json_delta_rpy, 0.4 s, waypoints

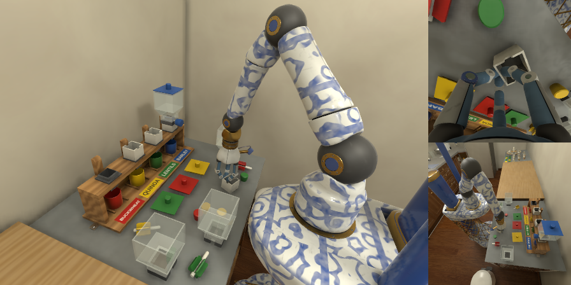R 368 -203 41, 0 0 -100, -13 99 0, 0, tips 0 -8 145, 9 5 146, -6 2 145. Base. Camera 211 476 609, 27 -82 -51, -93 -35 7

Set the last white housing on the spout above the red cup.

{"arm": {"position": {"x": 15.3, "y": 13.1, "z": 35.3}, "rotation": {"roll": -0.1, "pitch": -0.1, "yaw": -2.0}, "grip": 0.02, "thumb": {"thumb_x": 0.0, "thumb_y": 11.9, "thumb_z": -7.2}, "index": {"index_x": -18.8, "index_y": -10.6, "index_z": -13.5}, "middle": {"middle_x": 17.0, "middle_y": -8.0, "middle_z": -12.0}}, "base": {"forward": 0.2, "left": -0.1, "turn_left": 0.0}}
